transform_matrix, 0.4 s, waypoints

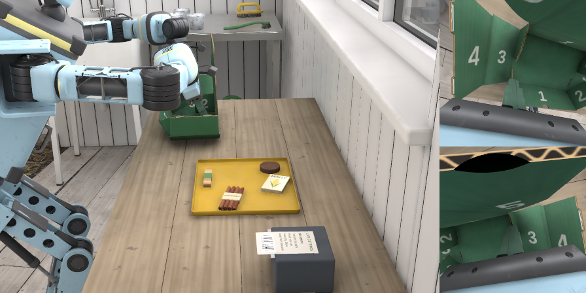R 550 -86 84, 37 7 -93, -18 -97 -15, 0. L 528 166 97, 2 -14 -99, -19 -97 13, 0. Base. Camera 204 -1667 669, 22 89 -40, 97 -25 -3
right matrix: 0.912 -0.182 0.369 0.550 -0.223 -0.972 0.073 -0.086 0.345 -0.149 -0.927 0.084; gripper: 0.000
left matrix: 0.982 -0.186 0.018 0.528 -0.182 -0.973 -0.141 0.166 0.044 0.135 -0.990 0.097; gripper: 0.000
base: 0.000 0.000 0.000

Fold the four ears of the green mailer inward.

right matrix: 0.915 -0.185 0.358 0.551 -0.222 -0.973 0.066 -0.087 0.336 -0.140 -0.931 0.074
left matrix: 0.982 -0.187 -0.027 0.547 -0.189 -0.974 -0.128 0.160 -0.002 0.131 -0.991 0.082
